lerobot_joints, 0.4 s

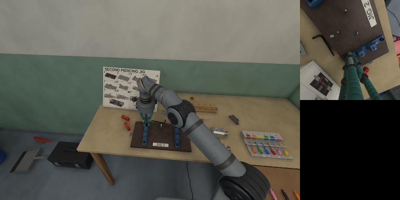R joints 39 -82 65 32 -31 100 90, 555 247 47, -1 0 -100, -98 -20 1, 17. Torso joints 672. Base. Camera 24 177 714, 75 7 -66, 9 -100 0
{"j1.pos": 39.1, "j2.pos": -81.8, "j3.pos": 65.4, "j4.pos": 32.0, "j5.pos": -30.7, "j6.pos": 100.0, "j7.pos": 90.1, "grip.pos": 13, "t1.pos": 672.4, "forward.pos": 0.0, "left.pos": 0.0, "turn_left.pos": 0.0}

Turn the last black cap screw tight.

{"j1.pos": 39.7, "j2.pos": -82.3, "j3.pos": 65.5, "j4.pos": 32.5, "j5.pos": -30.1, "j6.pos": 98.9, "j7.pos": 75.1, "grip.pos": 0, "t1.pos": 675.7, "forward.pos": -0.2, "left.pos": 0.0, "turn_left.pos": 0.0}
